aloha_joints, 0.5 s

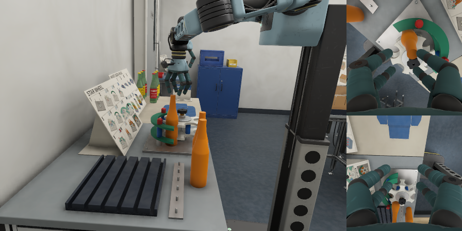R joints 95 64 -105 104 -91 81 32, 463 -309 316, -2 -3 -100, -99 -14 2, 45, tips 19 -31 131, 19 31 131, -19 31 131, -19 -31 131. L joints 74 25 -93 92 75 -81 -148, 452 51 236, -1 0 -100, 80 -61 0, 39, tips 18 28 131, 19 -27 131, -19 -24 130, -19 24 130. Torso joints 925. Base. Camera 331 1049 426, 13 -95 -29, -99 -15 4
[1.284, 0.429, -1.628, 1.613, 1.306, -1.406, -2.579, 0.35, 0.018, 0.028, 0.131, 0.019, -0.027, 0.131, -0.019, -0.024, 0.130, -0.019, 0.024, 0.130, 1.659, 1.113, -1.833, 1.813, -1.590, 1.418, 0.559, 0.41, 0.019, -0.031, 0.131, 0.019, 0.031, 0.131, -0.019, 0.031, 0.131, -0.019, -0.031, 0.131, 0.925, 0.000, 0.000, 0.000]

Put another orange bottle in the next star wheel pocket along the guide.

[1.236, 0.906, -1.615, 2.016, 1.260, -1.385, -2.314, 0.34, 0.018, 0.028, 0.130, 0.019, -0.028, 0.131, -0.019, -0.027, 0.131, -0.019, 0.026, 0.130, 1.659, 1.113, -1.833, 1.812, -1.590, 1.417, 0.558, 0.41, 0.019, -0.031, 0.131, 0.019, 0.031, 0.131, -0.019, 0.031, 0.131, -0.019, -0.032, 0.131, 0.925, 0.000, 0.000, 0.000]
